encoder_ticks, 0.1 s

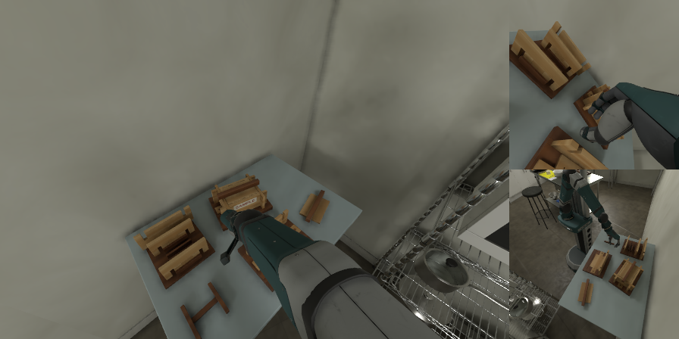R joints -89 24 106 11 -18, 69 589 1028, 19 6 -98, -23 97 2, 28, tips 16 25 124, 21 68 125, 4 68 125. Torso joints 649. Base. Head 65 41. Camera -24 249 1609, 32 68 -66, 90 -43 0
1038,2318,3248,2177,1840,28,16,25,124,21,68,125,4,68,125,649,0,0,2048,2785,2518

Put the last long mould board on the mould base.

1039,2319,3248,2177,1839,28,16,26,124,21,68,125,4,68,125,649,-52,1,2032,2784,2518
